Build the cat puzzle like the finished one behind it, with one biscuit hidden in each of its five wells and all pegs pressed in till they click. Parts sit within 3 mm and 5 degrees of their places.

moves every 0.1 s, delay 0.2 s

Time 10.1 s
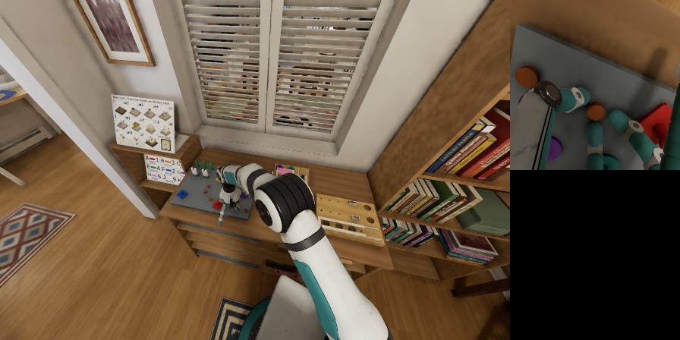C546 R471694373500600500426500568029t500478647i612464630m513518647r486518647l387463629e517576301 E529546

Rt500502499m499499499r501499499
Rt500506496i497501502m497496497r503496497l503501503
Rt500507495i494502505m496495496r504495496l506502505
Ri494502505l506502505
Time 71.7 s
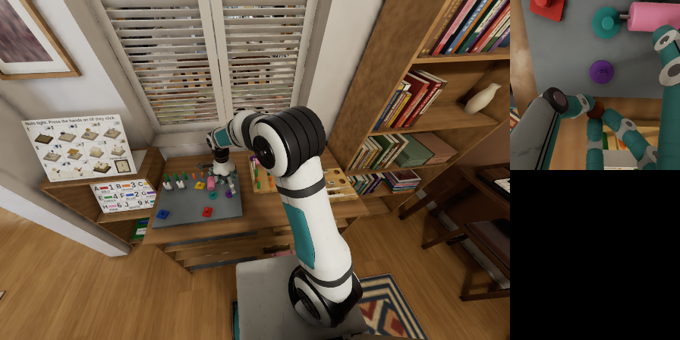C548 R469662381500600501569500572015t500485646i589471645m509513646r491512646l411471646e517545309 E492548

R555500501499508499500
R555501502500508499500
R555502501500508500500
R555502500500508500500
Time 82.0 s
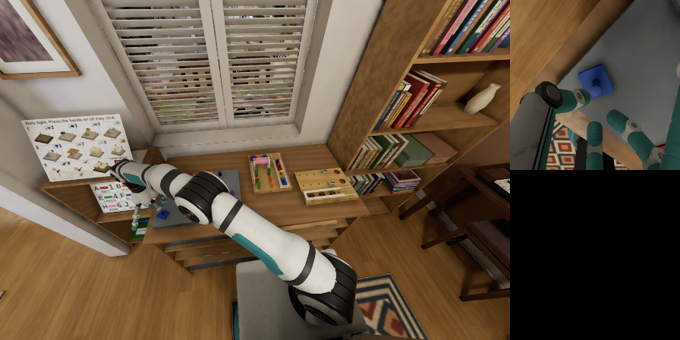C548 R385676352501600500600499498027t500478647i613464629m513517646r487517646l387464629e472586307 E492548

R502500499500501500500
hold
R502504499
R502509500
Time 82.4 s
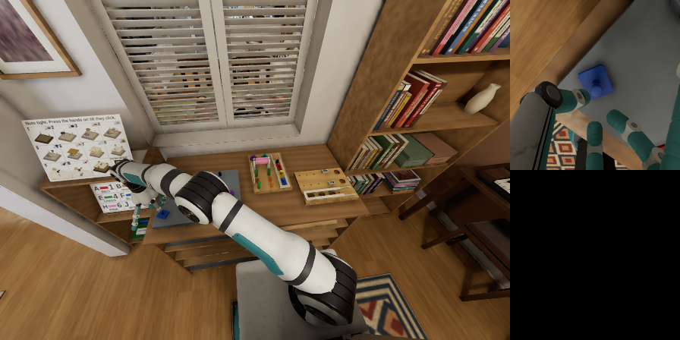C548 R385676352500600500600500498027t500478647i613464629m513517646r487517646l387464629e472586307 E492548

R502518500
R502526500
R502526500
R501518500
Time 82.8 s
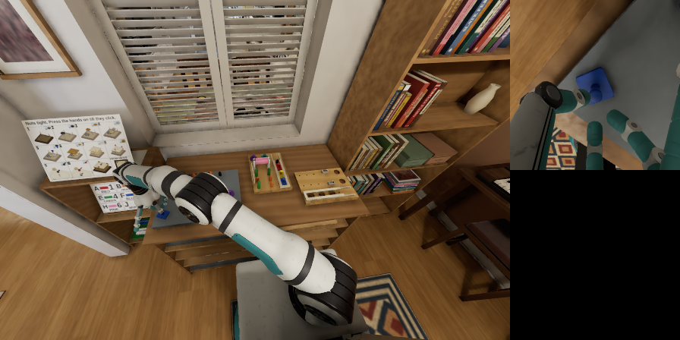C548 R385681352501600500600499497027t500478647i613464629m513517646r487517646l387464629e472587307 E492548

R501510499
R501504499
hold
hold
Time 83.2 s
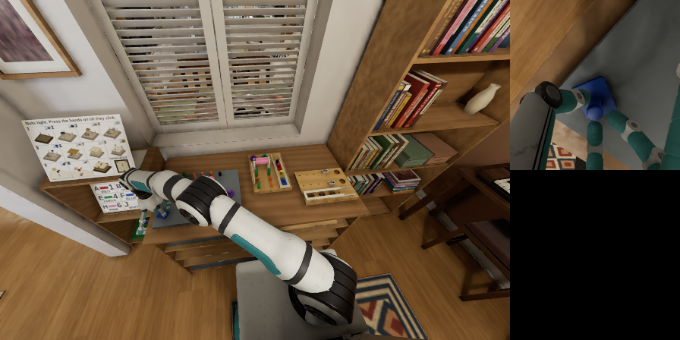C548 R386688353501600500600499497027t500478647i613464629m513517646r487517646l387464629e471591308 E492548

hold
hold
R502500499
R502499499
R502499499
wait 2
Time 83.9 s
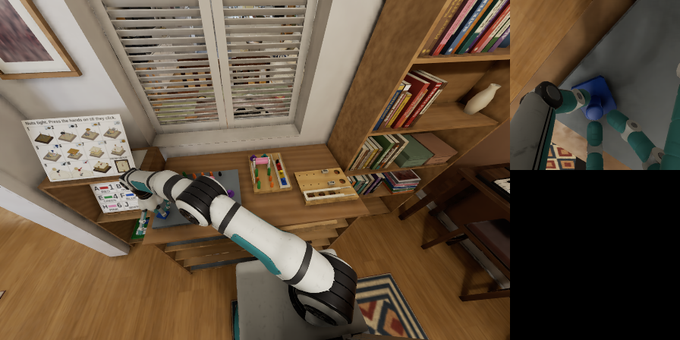C548 R386688353500600500600500497027t500478647i613464629m513517646r487517646l387464629e471591308 E492548

hold
Rt500503500m498498500r502498500
Rt500505500m497497500r502497500
Rt500505500m497497500r503497500
Rt500505500m497496500r503497500
Rt500505500m498496500r503497500
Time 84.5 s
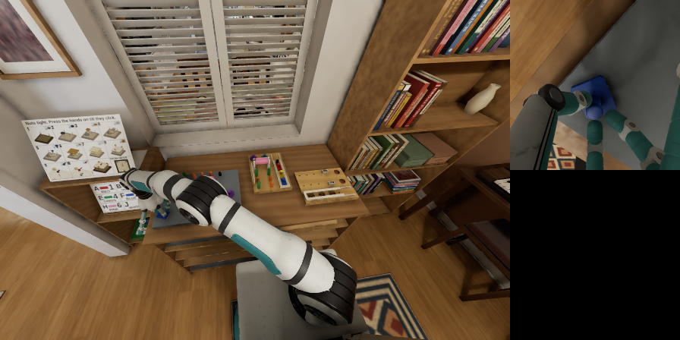C548 R386688353500600500600500497022t500482647i613464629m511515646r489515646l387464629e471591308 E492548

Rt500505500m497496500r502496500
Rt500501499m499499499r500499500
Rt500509494i498501502m495493495r504494496l503500503
Rt500516489i495501504m491488491r508489491l506501505
Rt500521486i494502505m489484488r511485488
